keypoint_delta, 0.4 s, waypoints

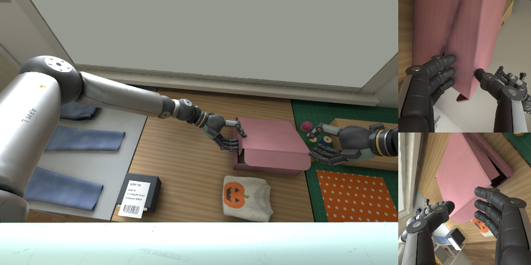R 352 479 267, -35 82 45, 51 57 -64, 32, tips 0 -26 145, 23 24 146, 0 24 147, -23 24 146. L 147 586 345, 87 42 -26, 49 -82 30, 31, tips 0 26 145, 23 -22 147, 0 -23 146, -23 -24 147. Base. Head 0 57. Camera 703, 0 84 54, 100 0 0

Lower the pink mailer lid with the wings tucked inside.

R495500503503503497498498503t500500501i500501500m500500500r500499500 L495501501499501500504494502t500499500i500498500m500499500r500501500 B500499499
